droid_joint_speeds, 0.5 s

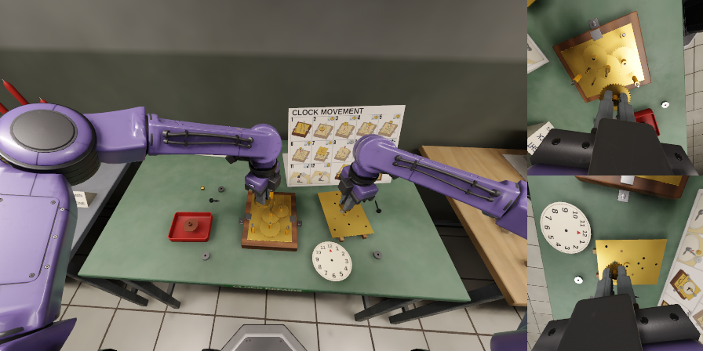R joints 89 60 84 109 -62 -101 -26, 479 -249 147, 0 0 -100, 96 28 0, 11. L joints 113 11 60 90 -42 -80 -34, 486 3 169, -1 1 -100, -83 55 1, 11. Torso joints 805. Base. Head 0 50. Camera 128 0 697, 64 0 -77, 0 -100 0

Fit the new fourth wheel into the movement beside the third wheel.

[0.00, 0.00, 0.00, 0.00, 0.00, 0.00, 0.00, 1.00, -0.22, -0.28, -0.03, -0.52, 0.04, -0.03, -0.18, 1.00, 0.000, 0.000, 0.000, 0.000, 0.00, 0.00]
